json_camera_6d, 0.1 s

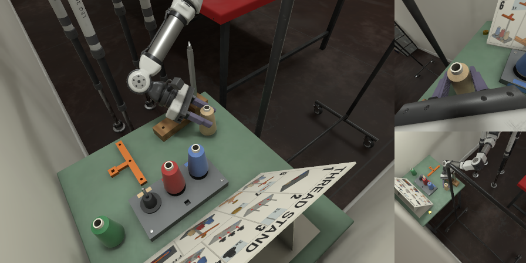R 37 -44 701, 88 42 21, -23 78 -59, 44. Base. Camera 1379, -7 -62 -79
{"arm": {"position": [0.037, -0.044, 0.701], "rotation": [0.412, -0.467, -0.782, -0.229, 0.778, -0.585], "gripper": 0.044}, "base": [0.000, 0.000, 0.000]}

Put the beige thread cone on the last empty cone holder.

{"arm": {"position": [0.032, -0.059, 0.672], "rotation": [0.410, -0.461, -0.787, -0.246, 0.775, -0.582], "gripper": 0.039}, "base": [0.000, 0.000, 0.000]}
